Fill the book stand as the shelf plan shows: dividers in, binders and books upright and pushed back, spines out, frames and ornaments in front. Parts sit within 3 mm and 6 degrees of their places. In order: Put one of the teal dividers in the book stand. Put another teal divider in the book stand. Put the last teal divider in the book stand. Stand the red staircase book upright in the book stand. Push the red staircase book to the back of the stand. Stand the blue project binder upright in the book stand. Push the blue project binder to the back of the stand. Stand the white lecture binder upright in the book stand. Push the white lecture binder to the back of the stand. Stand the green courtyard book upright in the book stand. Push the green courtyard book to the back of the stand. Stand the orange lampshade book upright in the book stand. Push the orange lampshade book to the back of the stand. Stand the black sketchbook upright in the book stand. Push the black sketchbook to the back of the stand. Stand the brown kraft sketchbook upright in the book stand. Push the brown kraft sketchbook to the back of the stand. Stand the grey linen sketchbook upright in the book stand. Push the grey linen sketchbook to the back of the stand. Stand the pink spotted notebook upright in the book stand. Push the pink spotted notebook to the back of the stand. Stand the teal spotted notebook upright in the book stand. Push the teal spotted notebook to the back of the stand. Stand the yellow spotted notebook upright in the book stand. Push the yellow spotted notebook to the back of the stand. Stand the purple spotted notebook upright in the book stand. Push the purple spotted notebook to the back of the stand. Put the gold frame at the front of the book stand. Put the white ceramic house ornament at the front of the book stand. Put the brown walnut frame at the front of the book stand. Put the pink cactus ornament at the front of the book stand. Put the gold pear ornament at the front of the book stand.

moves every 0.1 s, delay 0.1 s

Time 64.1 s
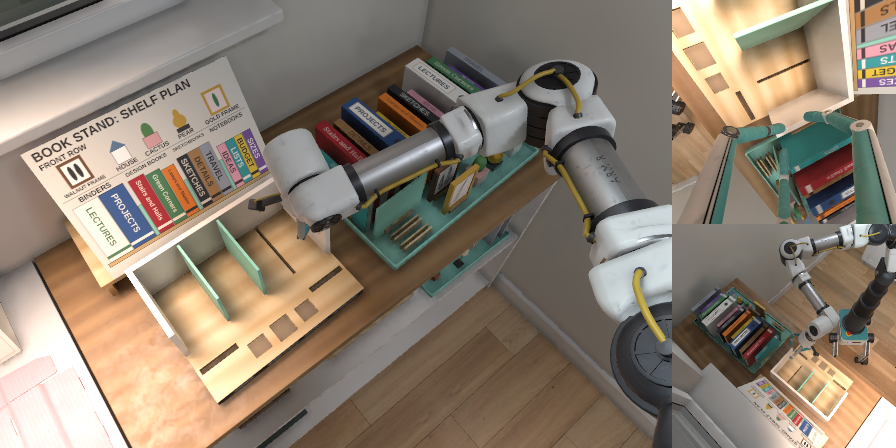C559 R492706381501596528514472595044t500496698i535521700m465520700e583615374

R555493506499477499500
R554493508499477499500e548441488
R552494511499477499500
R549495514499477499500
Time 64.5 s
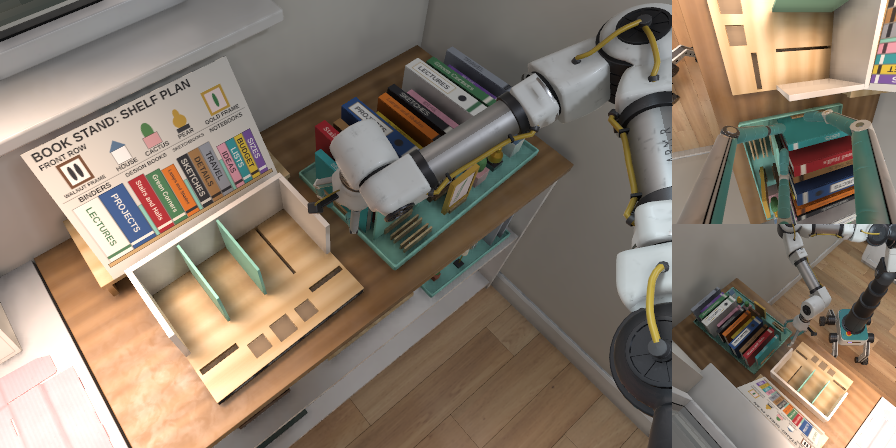C559 R508704383495596527491473596044t500496698i535521700m465520700e596599372

R546496519500477499500
R542498523500477499500
R539501527500477499500
R535504530500477499500
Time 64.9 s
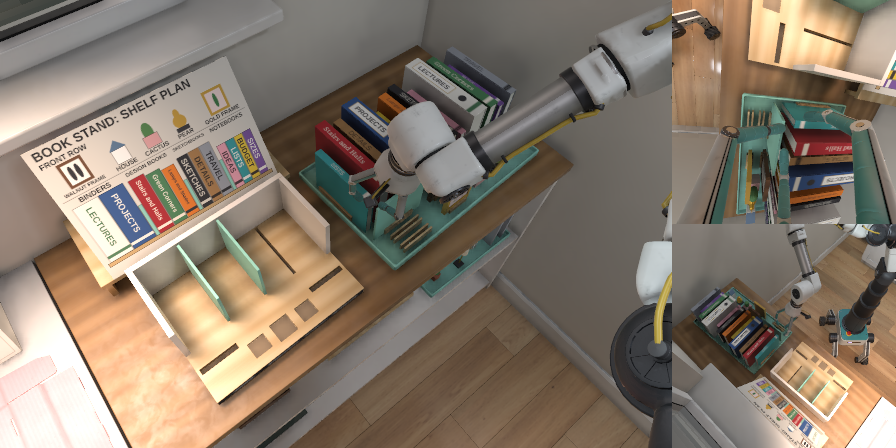C559 R523703390489596524464473589044t500496698i535521700m465520700e608582366

R529508528500480499500
R523510525501484499500
R516512517501488500500
R510511511501492500500
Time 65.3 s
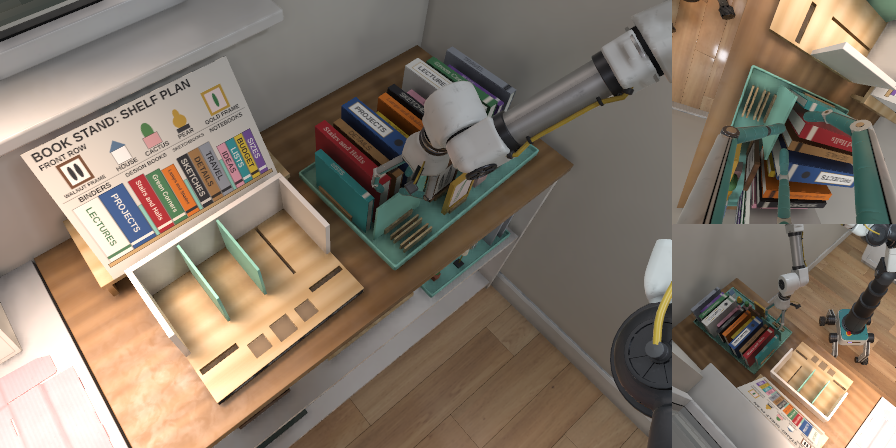C559 R534706400484596521442474577044t500496698i535521700m465520700e612575362

R506510506
R503507503500498499500
R501504501
hold
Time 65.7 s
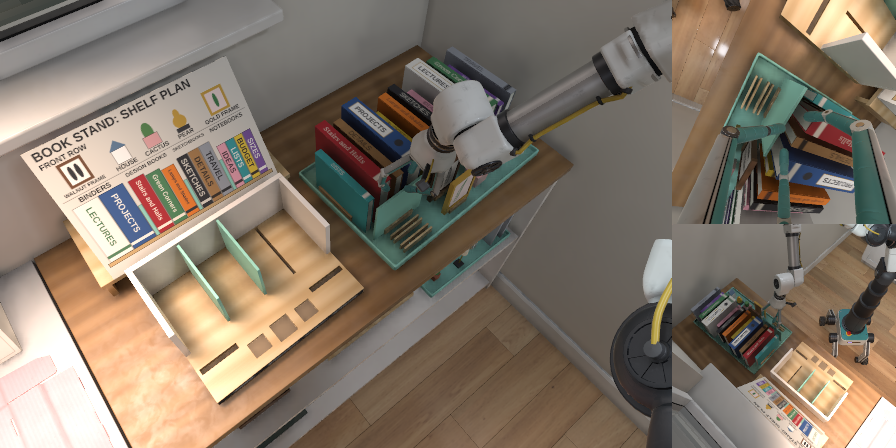C559 R536710403483596520437474573044t500496698i535521700m465520700e611576363

R500500498
hold
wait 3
R499499498
hold
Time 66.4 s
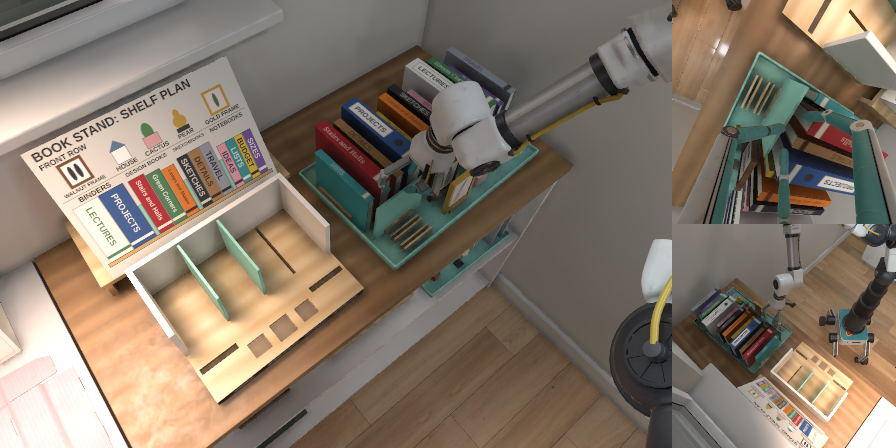C559 R536710403483597520437474573044t500496698i535521700m465520700e611576363

hold
hold
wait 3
R501504499500500501500
R502508499
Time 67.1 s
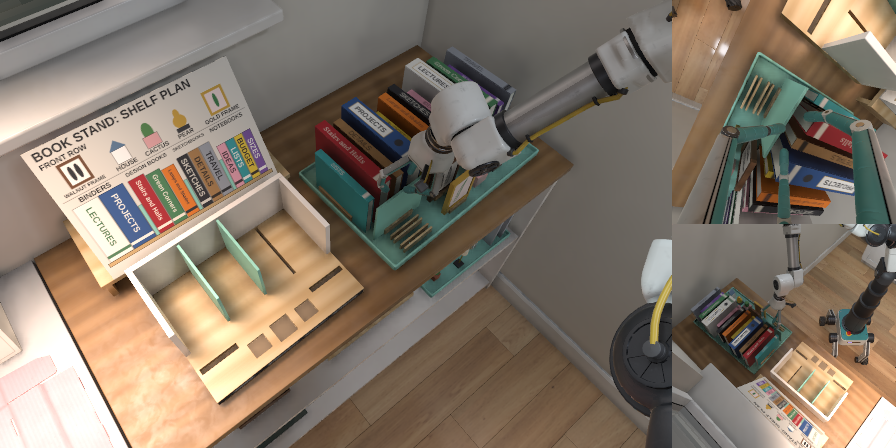C559 R536710403483597520437474573044t500496698i535521700m465520700e611576363

R502514499
R501517499501500501500
R500517499
R500515499
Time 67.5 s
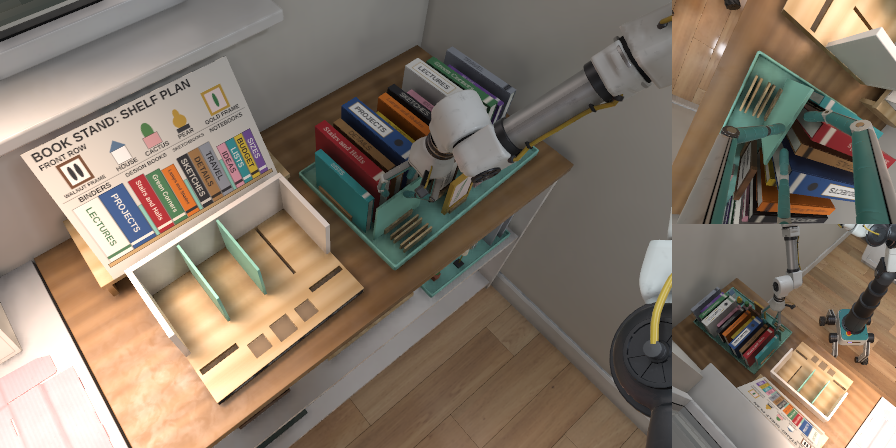C559 R536716403482596520438473573044t500496698i535521700m465520700e610579364

hold
hold
R501500498
hold
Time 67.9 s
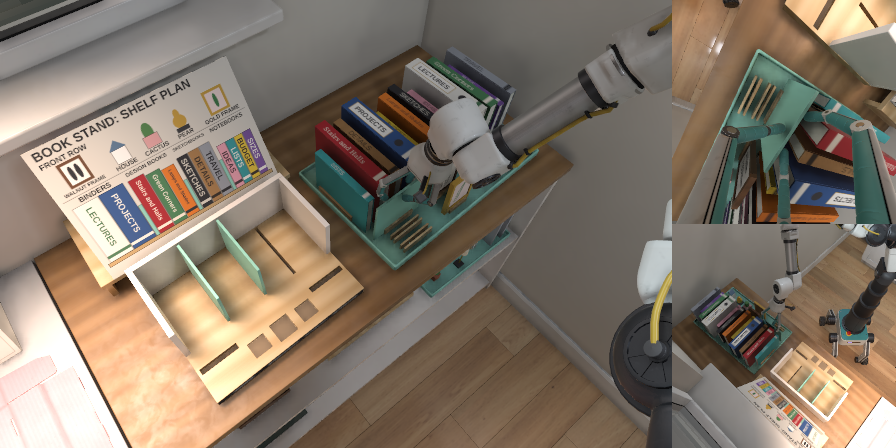C559 R536719403482596521438472573044t500496698i535521700m465520700e609582365

hold
hold
Rt500510496i492495500m509495500
hold
Ri492495500m508495500
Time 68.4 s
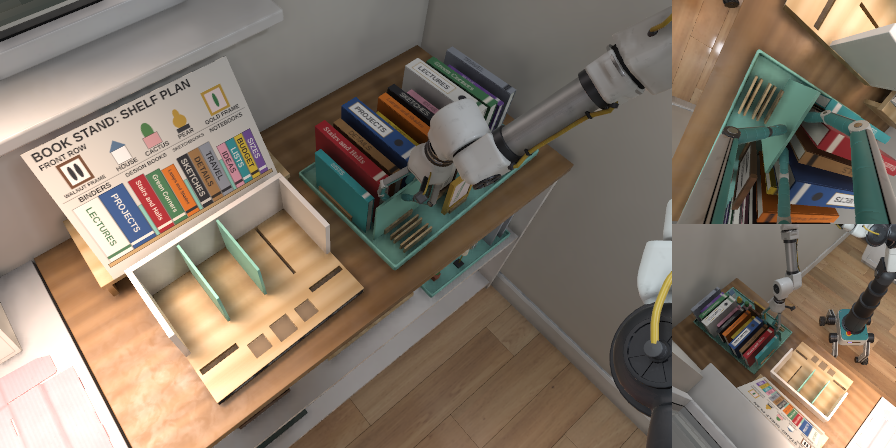C559 R536719403482596521438473573036t500502696i531518700m470518700e609582365

Rt500507497i492494499m507494499
Rt500510496i492493499m509492498
Rt500512494i491492498m509490497
Rt500512494i492490498m507489497
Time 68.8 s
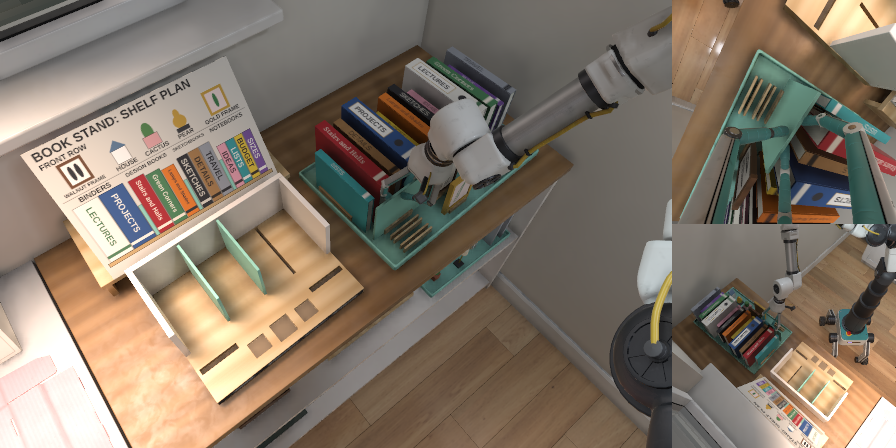C559 R536719403482596521438473573028t500503696i524517700m476516700e609582365

Rt500512494i494488497m505488497
Ri496487497m504487497
hold
hold
